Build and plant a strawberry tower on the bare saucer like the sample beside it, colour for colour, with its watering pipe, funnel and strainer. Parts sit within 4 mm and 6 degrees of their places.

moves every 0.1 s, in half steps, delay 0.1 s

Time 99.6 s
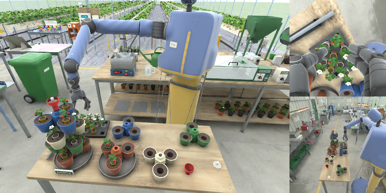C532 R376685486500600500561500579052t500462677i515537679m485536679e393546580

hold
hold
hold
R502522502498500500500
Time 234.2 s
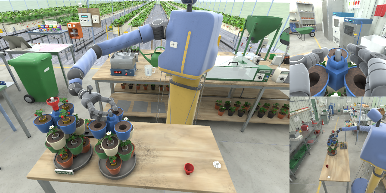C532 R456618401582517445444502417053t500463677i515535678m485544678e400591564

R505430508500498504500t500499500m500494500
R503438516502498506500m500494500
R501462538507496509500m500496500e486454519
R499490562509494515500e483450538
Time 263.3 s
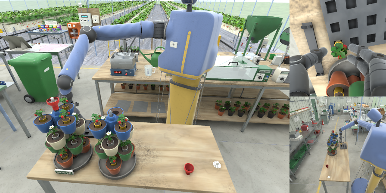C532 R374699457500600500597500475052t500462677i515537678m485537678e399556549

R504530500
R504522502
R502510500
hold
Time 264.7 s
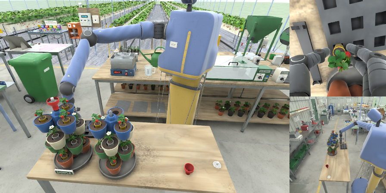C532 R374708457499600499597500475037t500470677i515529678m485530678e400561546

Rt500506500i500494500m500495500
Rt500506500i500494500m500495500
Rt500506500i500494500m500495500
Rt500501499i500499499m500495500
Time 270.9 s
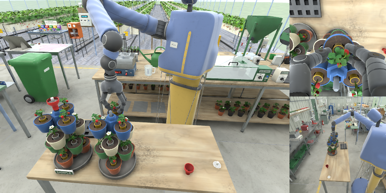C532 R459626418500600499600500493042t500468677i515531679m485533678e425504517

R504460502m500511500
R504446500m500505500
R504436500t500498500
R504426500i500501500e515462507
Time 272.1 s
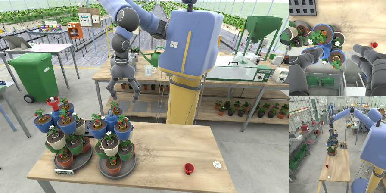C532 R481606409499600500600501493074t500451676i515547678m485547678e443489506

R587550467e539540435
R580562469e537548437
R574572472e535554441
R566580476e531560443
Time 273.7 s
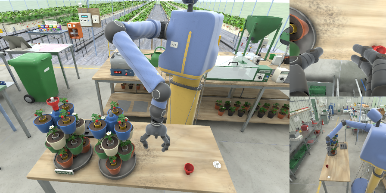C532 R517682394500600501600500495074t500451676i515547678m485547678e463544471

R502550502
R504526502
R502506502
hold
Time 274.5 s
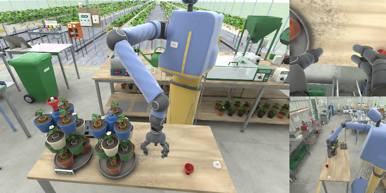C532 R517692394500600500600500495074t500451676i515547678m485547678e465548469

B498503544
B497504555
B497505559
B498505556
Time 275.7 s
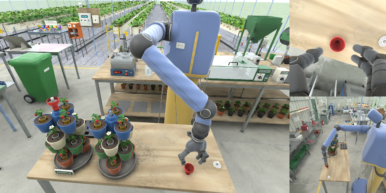C532 R568692381500600500598500520074t500451676i515547678m485547678e498548442

R502516502
R500532504
R498534504
R500526502
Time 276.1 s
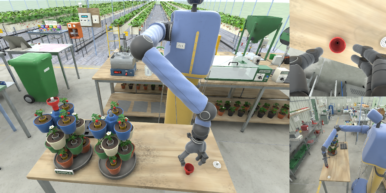C532 R568696381500600500598500520074t500451676i515547678m485547678e498552442

R502514502
hold
hold
R500516502
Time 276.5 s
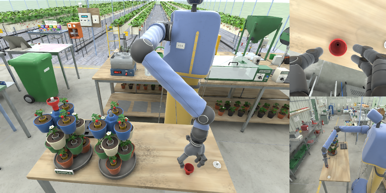C532 R568699381500600500598500520074t500451676i515547678m485547678e499554442

R500534502
R500538504
R500528502
R502514502e512510497
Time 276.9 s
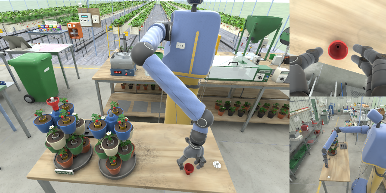C532 R567706381500600500598500520074t500451676i515547678m485547678e500559441

R502502502e508506497
R502496502498502500500e504502498
Re504504498
hold
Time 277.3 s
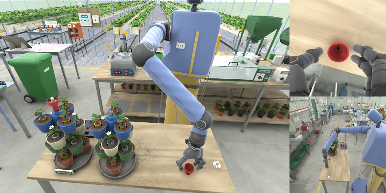C532 R567707381500600500598500519074t500451676i515547678m485547678e500559441

Rt500504500i500496500m500496500
Rt500505500i500495500m500495500
Rt500505500m500495500
Rt500505500i500495500m500495500
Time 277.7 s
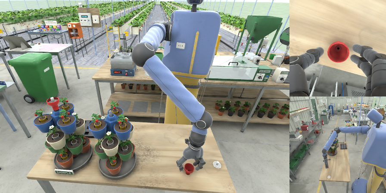C532 R567707381500600499598500519069t500454677i515545678m485545678e500559441

Rt500505500i500495500m500495500
Rt500505500i500495500m500495500
Rt500505500i500495500m500495500
Rt500505500i500495500m500495500
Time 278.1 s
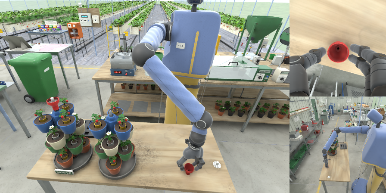C532 R567707381500600499598500519056t500460677i515539678m485539678e500559441

Rt500505500i500495500m500495500
Rt500501500i500495500m500499500
Rt500502499i500499500m500498499
Rt500506499i500497500m500496499
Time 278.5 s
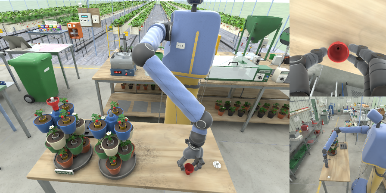C532 R567707381500600499598500519052t500462677i515535678m485536678e500559441

Rt500509498i500496499m500494499
Ri500495499m500494499
R502494502t500509498i500494499m500493499
R502476502
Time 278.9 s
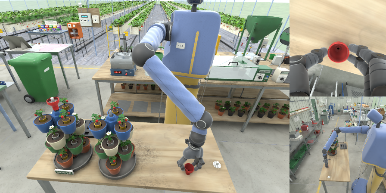C532 R567707381500600499598500519050t500463676i515536678m485536678e500559441

R502454502
R497430506
R489416513
R472412528
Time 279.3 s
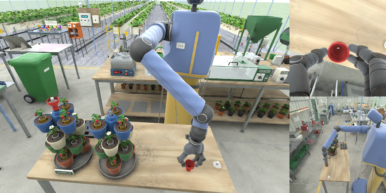C532 R566694383500600499598500519050t500463676i515536678m485536678e495550443

R459412540e446436521
R448416545e438432527
R443420543
R439424541
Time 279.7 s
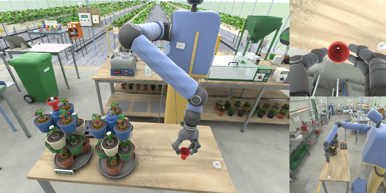C532 R555676391500600498598501519050t500463676i515536678m485536678e480535449

R437424539
R435426538
R433426536e440442545
R431426534
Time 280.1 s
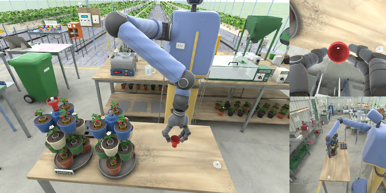C532 R541661399500600498598500519050t500463676i515536678m485536678e465522459

R428424530
R428428526
R426428522
R425428520e452454554
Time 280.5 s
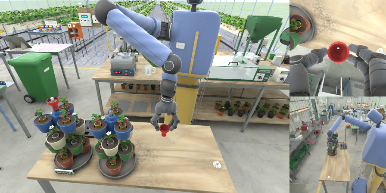C532 R527647405500600499598500519050t500463676i515536678m485536678e455514468

R425428516502500502500
R425426512
R423428511
R420430507e463464557
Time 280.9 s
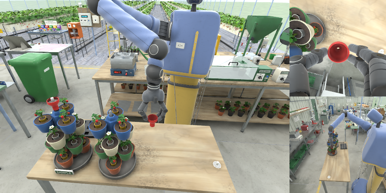C532 R507630408500600499598500519050t500463676i515536678m485536678e441502485

R420432505e470464553
R422430499e474468550
R423430494e478472546
R421432493e481474540
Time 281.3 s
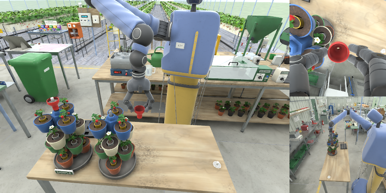C532 R489615408500600499598500519050t500463676i515536678m485536678e435494497

R421432489e487476533
R420432483e492478529
R422434481e498480522
R424436478e503480514
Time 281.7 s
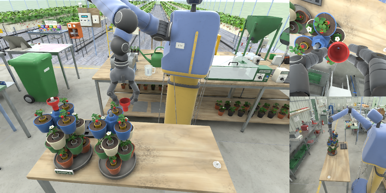C532 R472601405500600500598500519050t500463676i515536678m485536678e433488504

R432444478e506482505
R448454478
R465468485
R483484491
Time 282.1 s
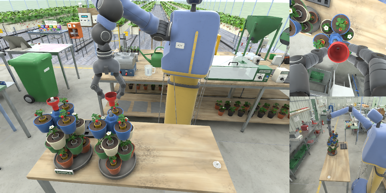C532 R460593401500600500598500519050t500463676i515536678m485536678e433485506

R498492498
hold
hold
hold
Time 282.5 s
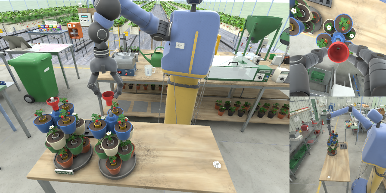C532 R458591400499600500598501519050t500463676i515536678m485536678e434485506

hold
hold
R506498499
hold
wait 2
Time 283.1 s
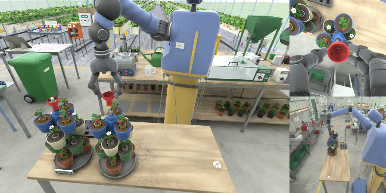C532 R458592400499600500598501519050t500463676i515536678m485536678e434485505

R502520506
R501542508500500498500
R499548506
R500538502
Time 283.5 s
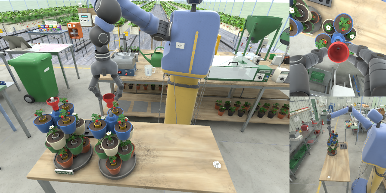C532 R458596400500600500598500519050t500463676i515536678m485536678e432487505

R504528502
R506524503t500508499i500493498e497514492
R506522503
R504518502
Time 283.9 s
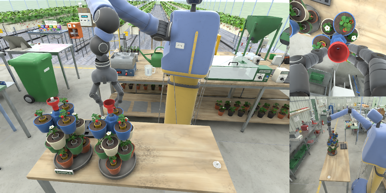C532 R458605400500600500598500519050t500463677i515535678m485536678e431491504

R502512502
R502502502
hold
hold
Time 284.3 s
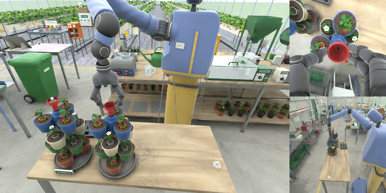C532 R458607400500600500598500519050t500463677i515535678m485536678e430493504

R504496502t500506498i500496499m500495499
Rt500502500i500498500m500498500
R504494502t500499500i500501500m500501500
Rt500498500i500502500m500502500
R502490502t500497500i500504500m500504500
R502488502t500496500i500504500m500505500
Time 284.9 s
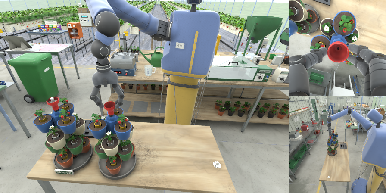C532 R458607400500600500598500519053t500461677i515536678m485537678e430492504

R504480502t500496500i500504500
R504472502
R504454502
R508442501
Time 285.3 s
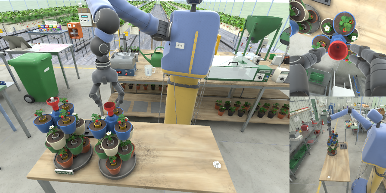C532 R458602400500600500598500519061t500457677i515541678m485541678e431490505

R522446502e518476498
R542460500e521480490
R568486498e522494476
R590510496e521506466
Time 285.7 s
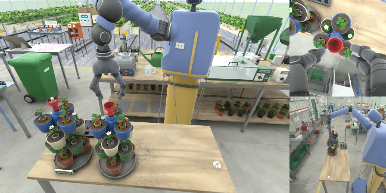C532 R464593400500600499598500519062t500457677i515541678m485542678e435485504

R602532495e523514458
R604540497
R602544499
R600548500
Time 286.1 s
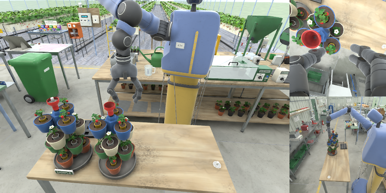C532 R485600399500600500598500519062t500457677i515541678m485542678e441488495

R600552500e530528449
R598554500
R598554500
R596556498
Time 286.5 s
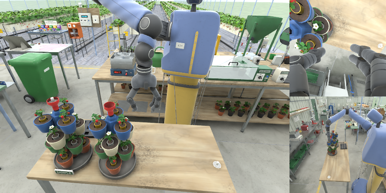C532 R505612398500600500598500519062t500457677i515541678m485542678e448494483

R594558496e541536444
R594560498
R594560500
R592562500
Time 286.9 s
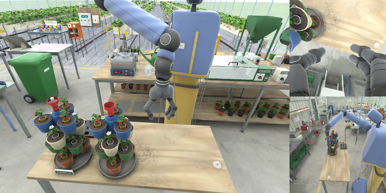C532 R525625397500600500598500519062t500457677i515541678m485542678e458501471

R590564498e554546445
R590564498e558544447
R590564498
R590566498
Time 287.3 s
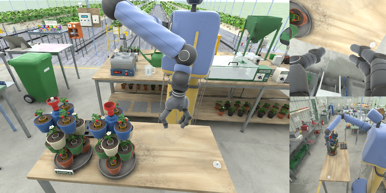C532 R542638396500600500598500519062t500457677i515541678m485542678e467508462

R588566499
R588566499e566554454
R588568499498498500500e569552458
R588568499e571558460
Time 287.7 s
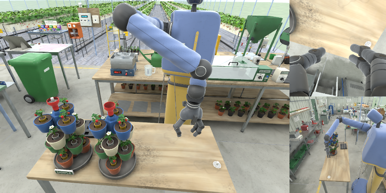C532 R563654395500600500598500519062t500457677i515541678m485542678e485521450

R586570499e571560464
R584570499
R584570501
R586570499
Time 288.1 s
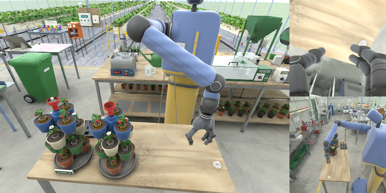C532 R579668395500600500598500520062t500457677i515541678m485542678e497531444

R584572499
R584572499e581564481
R584574499e583562485
R582574499
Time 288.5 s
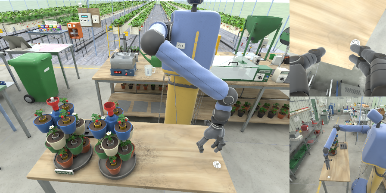C532 R599686394500600500598500520062t500457677i515541678m485542678e519548438

R576572500
R572566498e568580498
R556554499e548578502
R538538501e532560503
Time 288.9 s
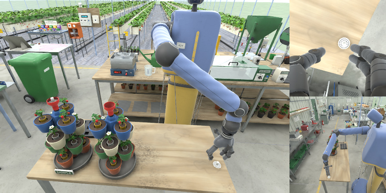C532 R614700393500600500598500520062t500457677i515541678m485542678e531559437

R518516500
R506502503
hold
R498498502500500500500
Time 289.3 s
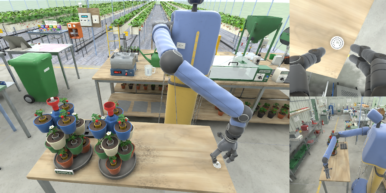C532 R619706393500600500598500520062t500457677i515541678m485542678e535567438

hold
R500500502t500505500i500496501m500496500
R498516500t500512500i500488501m500488500
R496534498t500513500i500488500m500488500
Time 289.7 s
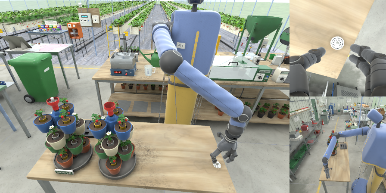C532 R619706393500600500598500520061t500457677i515541678m485541678e535567438

R496536500t500513500i500487500m500487500
R498526500t500502499i500498499m500499499e500536504
R500514502t500507498i500493499m500494499
Rt500504500i500496500m500496500
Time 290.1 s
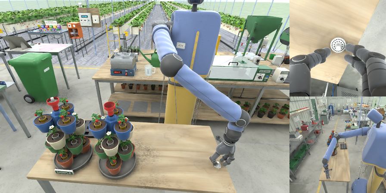C532 R618713392500600500598500520035t500471677i515528678m485529678e536574439

hold
Rt500502500i500497500m500496500
Rt500507498i500494498m500494498
Rt500501500i500499500m500498500
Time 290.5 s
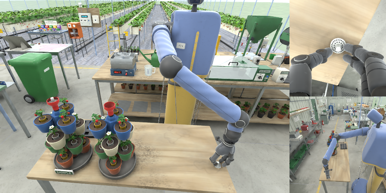C532 R618714392500600500598500520025t500476676i515523678m485524678e536574439

R498498502t500505499i500496499m500497499
R496498504t500497501i500502501m500501501
Rt500498501
hold
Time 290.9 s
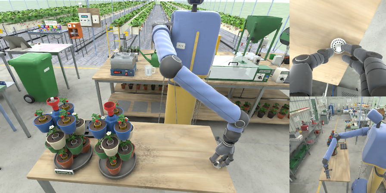C532 R617714393500600500598500520018t500479676i515520677m485521677e535574439

hold
Rt500505500i500495500m500495500
Ri500495500
Rt500505500i500495500
Rt500505500i500495500m500495500
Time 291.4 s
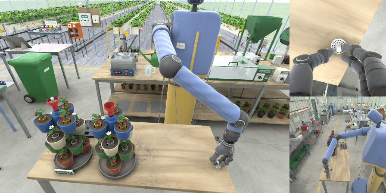C532 R617714393500600500598500520016t500480677i515519678m485519678e535574439

Rt500505500i500495500m500495500
Rt500505500i500495500m500495500
Rt500500499i500499500m500495500
Rt500499499m500495500
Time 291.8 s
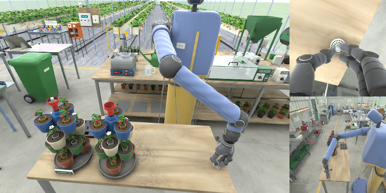C532 R617714393500600500598500520007t500485677i515515679m485513678e535574439

Ri500500499m500495500
Rt500502500i500498499m500500499
Rt500505499i500496499m500499499
Rt500508497i500494498m500498498
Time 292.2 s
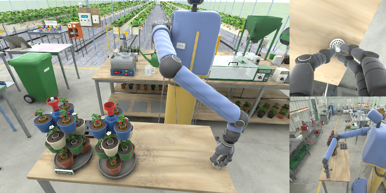C532 R617714393500600500598500520005t500484676i515515678m485509678e535574439

R500486502t500508497i500493498m500496499
R500464502i500492498
R492442501t500505498i500492497m500498499
R480428502i500491496
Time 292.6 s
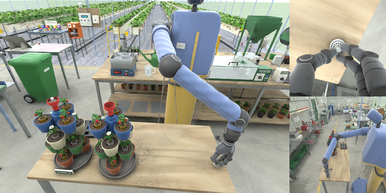C532 R617709393500600500598500520001t500487675i515515679m485506676e533570438

R464422503t500505498i500490496
R442418503e436440499
R430416506e428438500
R424416506
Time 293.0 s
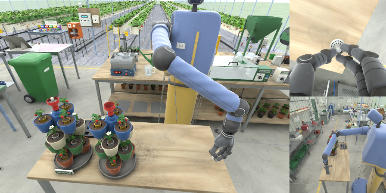C532 R610695393500600499598500520000t500487676i515515678m485505676e523560438

R422420505
R422420503
R420422505e425440518
R420424505e429444520
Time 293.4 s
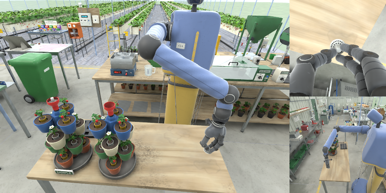C532 R591675394500600499598500520000t500487676i515515678m485505676e501544441

R420424505e430444524
R420426503
R418428505
R418426503
